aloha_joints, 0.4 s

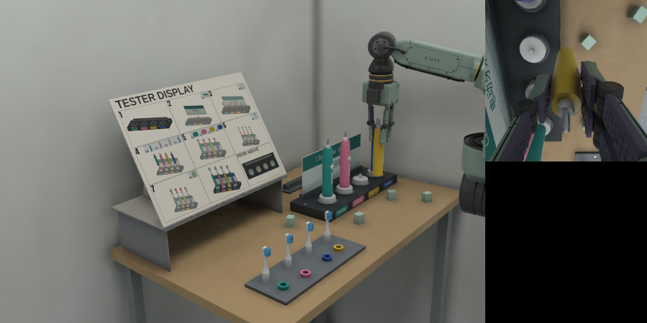R joints 87 112 -69 102 -63 104 113, 607 -222 1037, 0 0 -100, -100 0 0, 26. Torso joints 613. Base. Camera -83 1053 1442, 66 -69 -31, -73 -68 -4
[1.515, 1.957, -1.205, 1.778, -1.099, 1.822, 1.970, 0.22, 0.613, 0.000, 0.000, 0.000]

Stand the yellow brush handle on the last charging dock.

[1.396, 1.989, -1.277, 1.632, -1.123, 1.814, 2.198, 0.00, 0.613, 0.000, 0.000, 0.000]
